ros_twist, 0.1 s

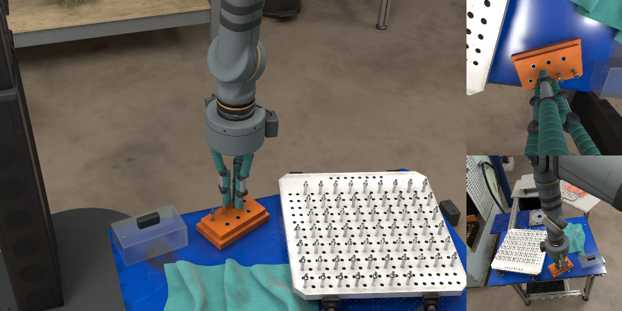R 307 -379 52, 0 1 -100, -59 -81 0, 12. Base. Camera 33 -1279 900, 23 75 -62, 96 -28 1

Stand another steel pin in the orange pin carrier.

twist: {linear: {x: -0.004, y: 0.003, z: 0.001}, angular: {x: 0.00, y: 0.00, z: 0.00}}
gripper: {position: 0.022}
cmd_vel: {linear: {x: 0.000, y: 0.000}, angular: {z: 0.00}}
